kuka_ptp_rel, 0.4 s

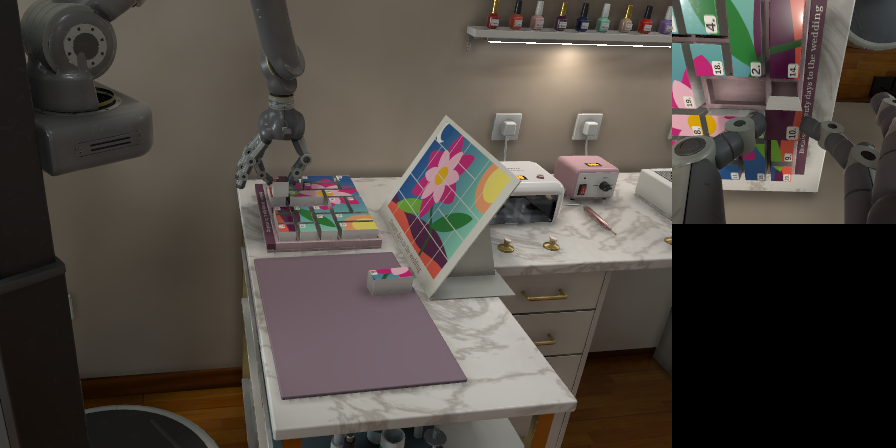R joints 2 47 9 108 -25 30 -132, 568 52 113, 0 -1 -100, -82 58 0, 33, tips 0 -30 175, 30 96 176, 0 26 177, -30 96 175. Torso joints 868. Base. Camera -403 -1050 717, 66 61 -44, 70 -71 6

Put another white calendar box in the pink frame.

PTP_REL {A1 0.38, A2 2.01, A3 -0.66, A4 0.42, A5 -0.19, A6 -2.87, A7 0.85}
GRIP(17.8)
